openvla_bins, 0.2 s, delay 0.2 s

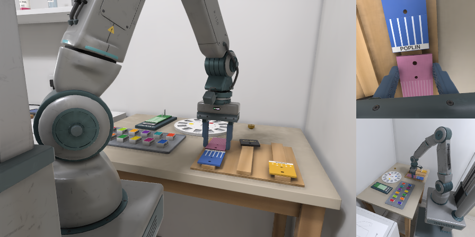R 111 72 683, -1 97 23, -93 -9 34, 54. Base. Camera 255, 1 -97 -23

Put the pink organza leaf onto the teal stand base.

128 112 125 128 126 128 104 128 128 128
